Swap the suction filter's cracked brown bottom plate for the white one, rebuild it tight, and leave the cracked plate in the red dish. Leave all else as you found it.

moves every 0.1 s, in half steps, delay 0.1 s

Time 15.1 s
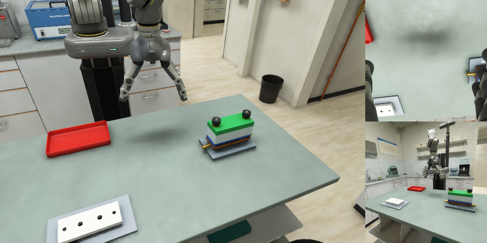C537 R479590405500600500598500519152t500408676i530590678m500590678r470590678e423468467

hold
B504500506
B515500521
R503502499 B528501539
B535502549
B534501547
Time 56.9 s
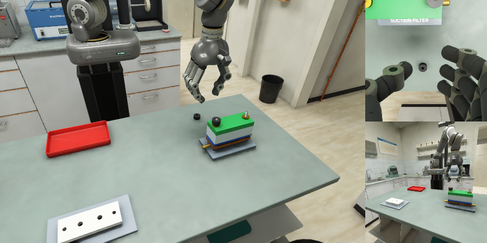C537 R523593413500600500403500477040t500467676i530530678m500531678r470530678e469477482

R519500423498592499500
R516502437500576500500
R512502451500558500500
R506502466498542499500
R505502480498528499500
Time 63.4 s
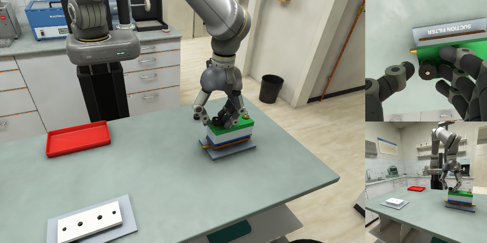C537 R528603391500600500600500509034t500470676i530527678m500528678r470528678e459487444

R502500501500606500500e525498528
R502500501500606500500
R502500501500608500500
R499500502500608500500
R500500500500606500500
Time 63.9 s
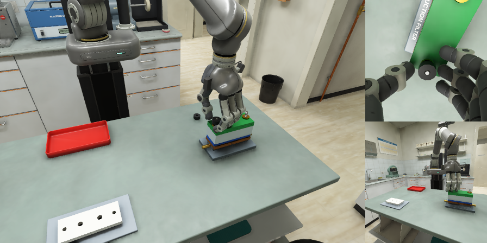C537 R528603391500600500559500419034t500470676i530527678m500528678r470528678e465487451

R502500501500606500500
R502500501500606500500
R500500500500606500500
R500500500500608500500
R503500499500608500500
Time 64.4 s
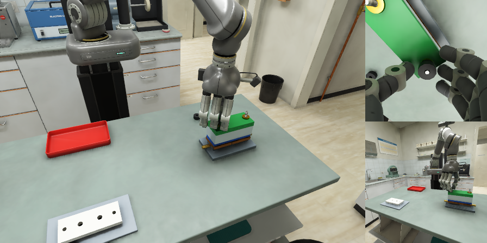C537 R528603391500600500461500408034t500470676i530527678m500528678r470528678e471489458

R501500498499606502500
R500500500499606502500
R501498498498606499500e528516532
R499500497500608500500
R498500499500606500500
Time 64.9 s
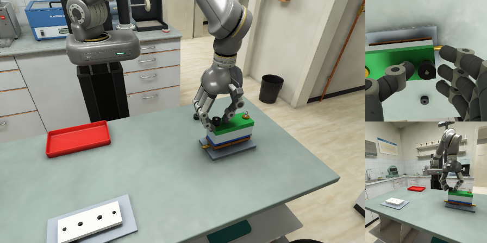C537 R529603391500600500401500487034t500470676i530527678m500528678r470528678e478492465

R500500500500594500500
R500500500500582500500t500505500i500496500m500496500r500496500
R499500497500564500500t500506500i500495500r500495500
R498502499500546500500i500495500m500496500
R500500500500524500500t500505500i500495500m500495500r500495500
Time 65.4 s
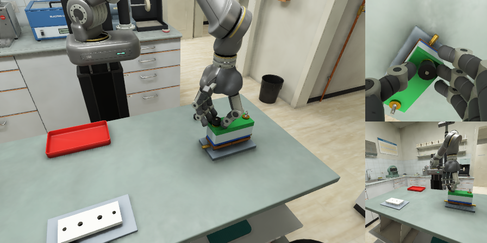C537 R529603391500600500421500561028t500474676i530524678m500525678r470525678e484497471

Rt500503499i500499500m500499500r500499500
Rt500509497i500496499m500495499r500496499
Rt500515494i500493498m500492498r500493498
R497500501500496500500
R497500501500482500500m500490497
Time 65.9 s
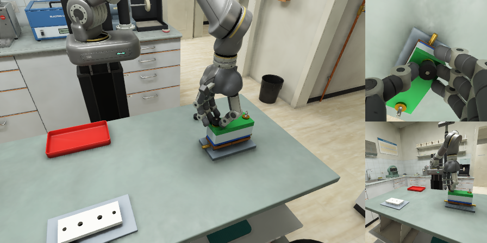C537 R529603391500600500425500566021t500479675i530518677m500524678r470518677e485498472

R497498501500464500500t500510496m500491497
R496498502500442500500t500508497i500501500m500493498r500501500
R496498502500424500500t500507498
R496498502500408500500t500506499m500494499r500502501
R496498502500396500500t500506499i500502501r500502501
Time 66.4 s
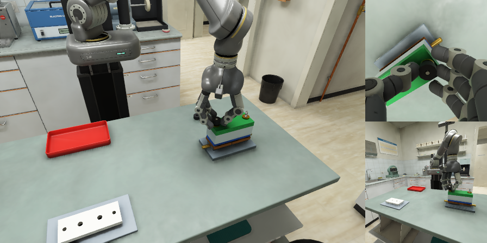C537 R529603391500600500402500521022t500479675i530516676m500524678r470517676e482495469

R497500501500392500500
R497500501500390500500t500505498m500495498
R497500501500390500500t500503499i500502501m500496499r500502501
R497500501500392500500t500502499
R497500501500392500500t500501499i500502500m500497499r500502500
